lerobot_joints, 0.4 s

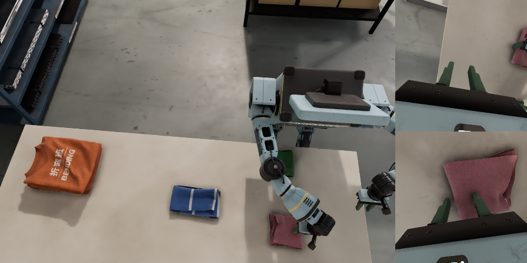R joints 109 -6 -95 46 -100 92 -127, 597 -12 847, 0 -22 -98, 0 -98 22, 52. L joints 127 55 -96 119 84 -82 65, 490 239 977, 25 -2 -97, -1 -100 2, 35. Torso joints 407. Base. Camera 896 -434 2418, -45 -7 -89, -10 99 -3
{"right_j1.pos": 109.2, "right_j2.pos": -5.7, "right_j3.pos": -94.9, "right_j4.pos": 46.4, "right_j5.pos": -100.1, "right_j6.pos": 92.1, "right_j7.pos": -126.8, "right_grip.pos": 47, "left_j1.pos": 127.4, "left_j2.pos": 54.6, "left_j3.pos": -95.9, "left_j4.pos": 118.9, "left_j5.pos": 84.5, "left_j6.pos": -82.4, "left_j7.pos": 64.5, "left_grip.pos": 32, "t1.pos": 407.4, "forward.pos": 0.0, "left.pos": 0.0, "turn_left.pos": 0.0}

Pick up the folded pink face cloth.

{"right_j1.pos": 108.5, "right_j2.pos": -5.6, "right_j3.pos": -95.2, "right_j4.pos": 46.2, "right_j5.pos": -100.4, "right_j6.pos": 91.4, "right_j7.pos": -126.9, "right_grip.pos": 47, "left_j1.pos": 127.4, "left_j2.pos": 54.6, "left_j3.pos": -95.9, "left_j4.pos": 118.9, "left_j5.pos": 84.5, "left_j6.pos": -82.4, "left_j7.pos": 64.5, "left_grip.pos": 32, "t1.pos": 407.3, "forward.pos": 0.0, "left.pos": 0.0, "turn_left.pos": 0.0}
